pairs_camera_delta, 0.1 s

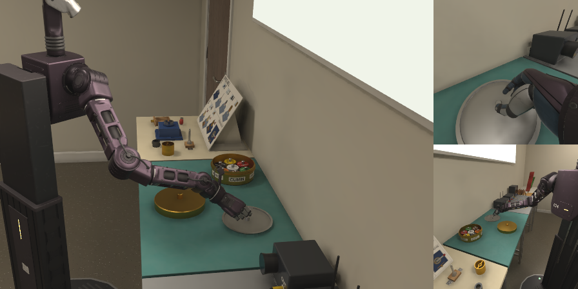R 100 237 1586, 46 50 73, 69 32 -65, 14, tips 12 21 104, 13 58 105, 5 37 62, -9 33 56, -18 33 50. Base. Camera 883, 5 -92 -40

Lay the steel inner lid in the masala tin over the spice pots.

position x=+4 y=+13 z=+11 rotation rx=-0.2 ry=-0.2 rz=+0.4 grip=+2 thumb thumb_x=+0 thumb_y=-2 thumb_z=+0 index index_x=-1 index_y=+1 index_z=+0 middle middle_x=+0 middle_y=+0 middle_z=+0 ring ring_x=+0 ring_y=+0 ring_z=+0 little little_x=+0 little_y=+0 little_z=+0 | base forward=+0 left=+0 turn_left=+0.0
